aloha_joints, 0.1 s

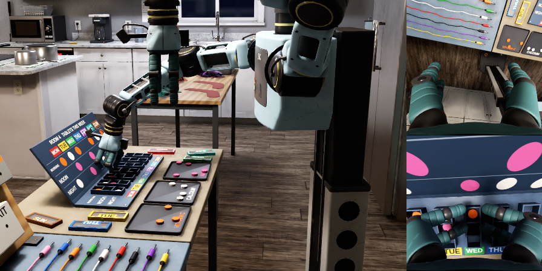R joints 84 38 -111 76 -100 58 -34, 581 -249 40, 20 -5 -98, -22 -98 0, 21, tips 19 -19 109, 19 19 109, -19 19 109, -19 -18 109. L joints 3 125 20 116 -49 93 -58, 359 312 400, 0 0 -100, 0 -100 0, 112, tips 19 66 131, 19 -66 131, -19 -66 131, -19 66 131. Torso joints 733. Base. Camera 318 1277 572, -3 -96 -26, -100 4 -1
[0.052, 2.176, 0.354, 2.020, -0.852, 1.623, -1.005, 1.00, 0.019, 0.066, 0.131, 0.019, -0.066, 0.131, -0.019, -0.066, 0.131, -0.019, 0.066, 0.131, 1.460, 0.669, -1.933, 1.319, -1.744, 1.008, -0.598, 0.19, 0.019, -0.019, 0.109, 0.019, 0.019, 0.109, -0.019, 0.019, 0.109, -0.019, -0.018, 0.109, 0.733, 0.000, 0.000, 0.000]

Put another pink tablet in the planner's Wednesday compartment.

[0.054, 2.176, 0.354, 2.022, -0.852, 1.623, -1.004, 1.00, 0.019, 0.066, 0.131, 0.019, -0.066, 0.131, -0.019, -0.066, 0.131, -0.019, 0.066, 0.131, 1.511, 0.836, -1.972, 1.619, -1.862, 1.064, -0.279, 0.20, 0.019, -0.019, 0.109, 0.019, 0.019, 0.109, -0.019, 0.019, 0.109, -0.019, -0.019, 0.109, 0.733, 0.000, 0.000, 0.000]
